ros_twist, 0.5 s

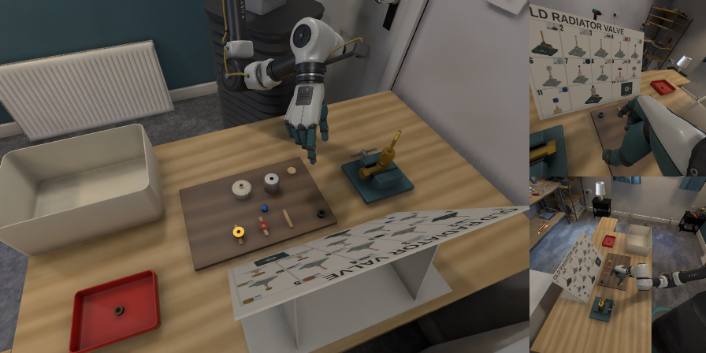R 503 -417 138, 34 5 -94, 25 -97 3, 44, tips 15 6 124, 15 87 126, 6 43 74, -10 40 66, -21 39 60. Base. Camera 696 -821 584, -41 46 -79, 76 66 -1

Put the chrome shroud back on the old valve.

twist: {linear: {x: -0.140, y: -0.139, z: -0.091}, angular: {x: -0.01, y: 0.00, z: -0.32}}
gripper: {position: 0.044}
thumb: {thumb_x: 0.000, thumb_y: 0.000, thumb_z: 0.000}
index: {index_x: 0.000, index_y: 0.000, index_z: 0.000}
middle: {middle_x: 0.000, middle_y: 0.000, middle_z: 0.000}
ring: {ring_x: 0.000, ring_y: 0.000, ring_z: 0.000}
little: {little_x: 0.000, little_y: 0.000, little_z: 0.000}
cmd_vel: {linear: {x: 0.000, y: 0.000}, angular: {z: 0.000}}
